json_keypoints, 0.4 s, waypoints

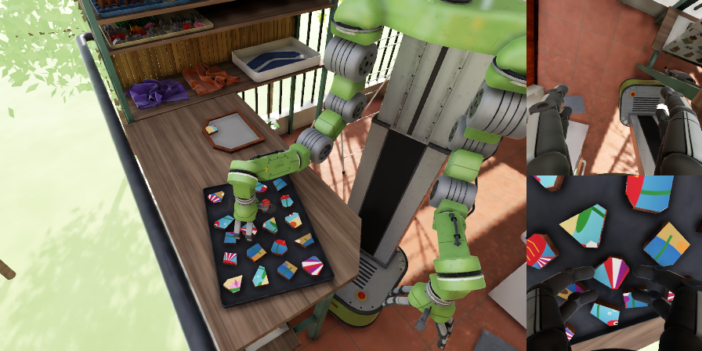R 488 -234 31, 0 0 -100, 85 53 0, 47, tips 18 -32 130, 18 31 131, -18 31 130, -18 -31 131. L 396 291 39, 0 0 -100, 0 -100 0, 126, tips 18 74 147, 18 -74 147, -18 -74 147, -18 74 147. Base. Camera 875 202 872, -51 -48 -72, -68 73 -1
{"right": {"points": [488.2, -234.1, 150.7, 459.2, -251.6, 30.8, 516.0, -216.0, 30.6], "thumb": [18.0, -31.8, 130.3], "index": [18.4, 31.3, 130.6], "middle": [-18.4, 31.5, 130.4], "ring": [-18.4, -31.4, 131.0]}, "left": {"points": [396.2, 290.7, 158.9, 396.0, 217.7, 38.8, 396.1, 363.8, 38.9], "thumb": [18.4, 74.0, 146.6], "index": [18.4, -74.1, 146.5], "middle": [-18.4, -74.1, 146.5], "ring": [-18.4, 74.1, 146.5]}, "base": [0.0, 0.0, 0.000]}

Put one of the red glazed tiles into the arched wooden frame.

{"right": {"points": [486.3, -234.7, 132.5, 458.2, -252.7, 12.5, 514.9, -216.5, 12.6], "thumb": [18.0, -30.8, 130.3], "index": [18.4, 29.9, 130.6], "middle": [-18.4, 30.1, 130.4], "ring": [-18.4, -30.5, 131.0]}, "left": {"points": [396.2, 290.6, 158.8, 396.1, 217.7, 38.8, 396.2, 363.8, 38.9]}, "base": [-0.1, -0.1, 0.000]}
